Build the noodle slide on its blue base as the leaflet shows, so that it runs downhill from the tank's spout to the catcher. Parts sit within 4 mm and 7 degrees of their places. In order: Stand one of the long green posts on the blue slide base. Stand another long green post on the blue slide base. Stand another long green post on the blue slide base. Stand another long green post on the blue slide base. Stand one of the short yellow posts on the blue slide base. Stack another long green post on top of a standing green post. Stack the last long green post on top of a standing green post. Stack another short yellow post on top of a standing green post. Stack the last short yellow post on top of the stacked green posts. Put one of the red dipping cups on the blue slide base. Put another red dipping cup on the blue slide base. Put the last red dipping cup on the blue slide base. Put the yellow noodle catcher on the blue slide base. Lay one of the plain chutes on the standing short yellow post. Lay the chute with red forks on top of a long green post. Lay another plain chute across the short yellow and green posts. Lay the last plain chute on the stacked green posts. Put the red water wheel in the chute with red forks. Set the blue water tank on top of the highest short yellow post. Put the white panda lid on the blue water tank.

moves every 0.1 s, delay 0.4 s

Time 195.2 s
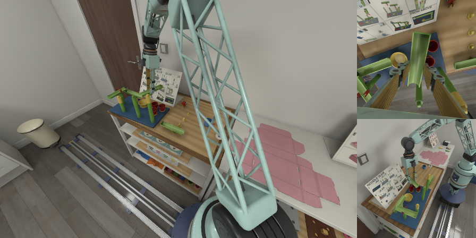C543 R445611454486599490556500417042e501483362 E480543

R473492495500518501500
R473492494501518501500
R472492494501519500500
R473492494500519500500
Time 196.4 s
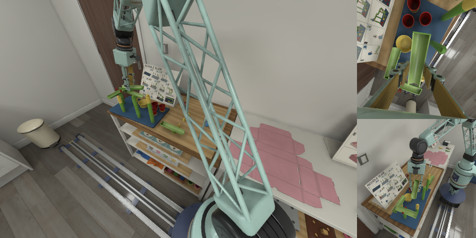C543 R411601448483599504476500403042e486480351 E480543

R494498501500505501500
R497499500
hold
hold
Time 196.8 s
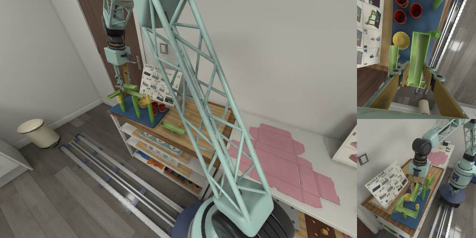C543 R403599447485599507459500409042e482481349 E480543

hold
R494502499
R487504497
R479507495
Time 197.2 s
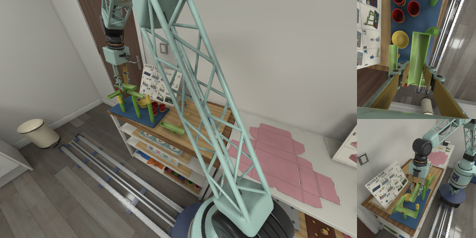C543 R402599447484598508456500410042e481481349 E480543

R476508493
R476509493
R479509494
R484510496
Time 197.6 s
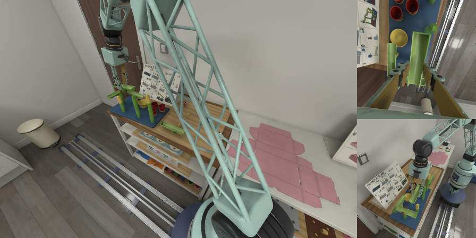C543 R399600447484598507456500410042e480482349 E480543

R490511498
R496510499
R499507499
R500506500
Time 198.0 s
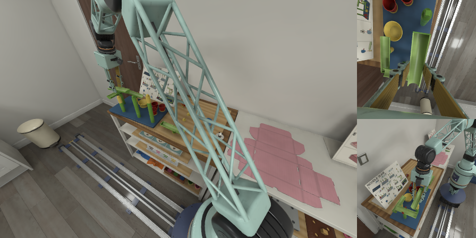C543 R389604444485599508456500410042e473486349 E480543

R500507500
R500508500
R500508500
R501508500500500501500
